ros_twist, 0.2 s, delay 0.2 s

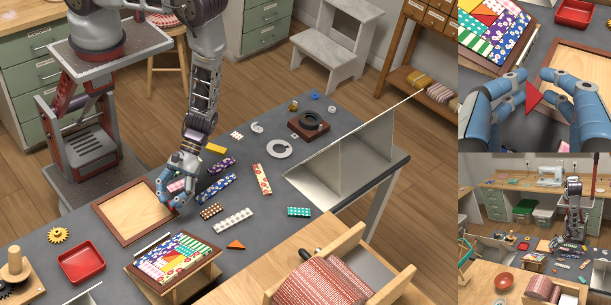R 618 -74 75, 34 -70 -63, -90 -43 -1, 13, tips 18 -15 145, 18 14 145, -18 20 147, -18 -20 147. Base. Camera 1393 -540 1200, -53 46 -72, 62 78 5

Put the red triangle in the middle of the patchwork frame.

twist: {linear: {x: -0.076, y: -0.066, z: -0.004}, angular: {x: -0.02, y: 0.03, z: -0.71}}
gripper: {position: 0.013}
thumb: {thumb_x: 0.000, thumb_y: 0.000, thumb_z: 0.000}
index: {index_x: 0.000, index_y: 0.000, index_z: 0.000}
middle: {middle_x: 0.000, middle_y: 0.000, middle_z: 0.000}
ring: {ring_x: 0.000, ring_y: 0.000, ring_z: 0.000}
cmd_vel: {linear: {x: 0.000, y: 0.000}, angular: {z: 0.00}}
